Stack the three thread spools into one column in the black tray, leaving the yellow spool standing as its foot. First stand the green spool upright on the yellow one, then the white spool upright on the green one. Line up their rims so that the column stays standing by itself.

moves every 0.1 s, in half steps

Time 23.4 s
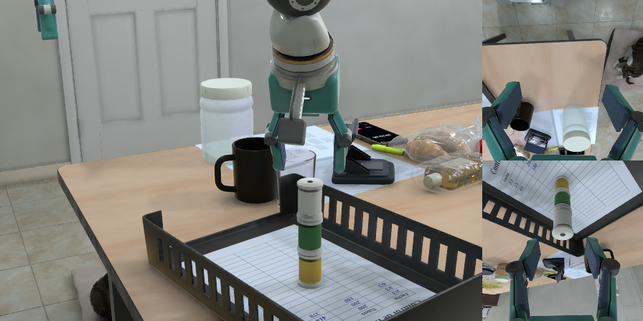C518 R515559439509591541402501519058e444486399 L416536535500600500467500595096e348455530

R490456453
R492472468
R497486484
hold
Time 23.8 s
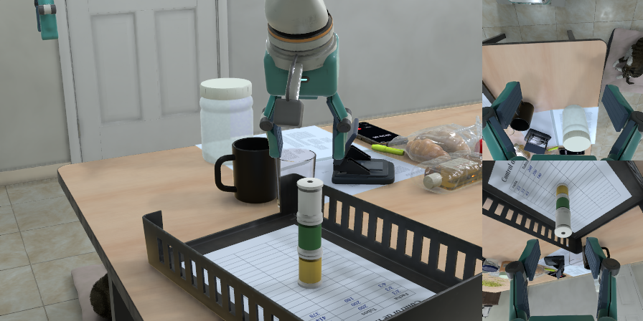C518 R514554433509591541402501519058e441483395 L416536535500600500467500595096e348455530

hold
hold
hold
hold
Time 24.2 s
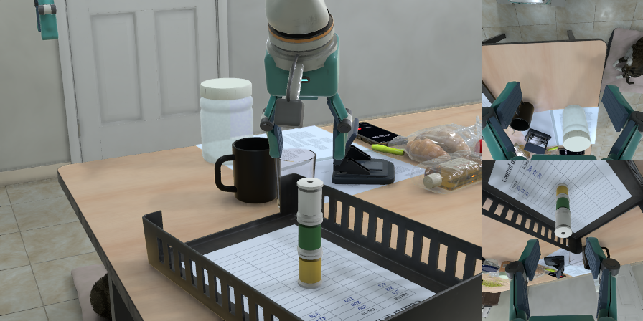C518 R514555433508591541402501519058e441483395 L416536535500600500467500595096e348455530

hold
hold
hold
hold
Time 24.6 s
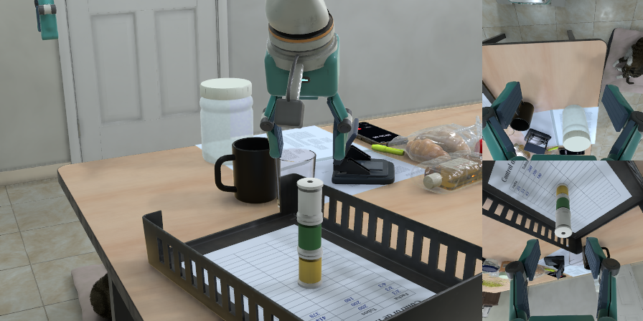C518 R514555433508591541402501519058e441483395 L416536535500600500467500595096e348455530

hold
hold
hold
hold
